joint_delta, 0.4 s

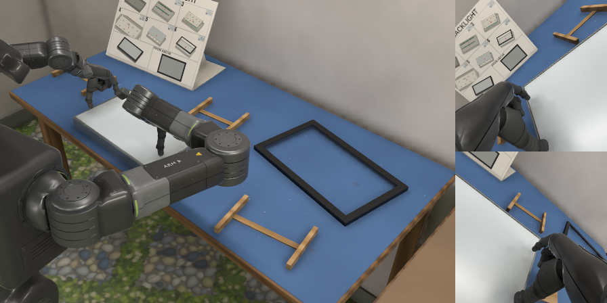R joints 92 27 -90 106 -132 89 -89, 534 -70 61, 1 0 -100, 98 -21 1, 58, tips 15 -2 125, 15 97 125, 6 44 74, -10 40 66, -21 39 59. L joints 93 52 -90 93 66 -55 36, 605 252 62, 1 0 -100, -98 21 -1, 56, tips 16 1 124, 15 -97 125, 7 -43 74, -10 -40 66, -21 -39 60. Torso joints 214. Base. Camera -390 -798 971, 67 40 -63, 52 -86 0

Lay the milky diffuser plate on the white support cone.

R496451499467504510514511t500492499i500507499m500500500r500500500l500500500 L510480484536476478562512t499509500i500493499m500500500r500500500l500500500 B500500500
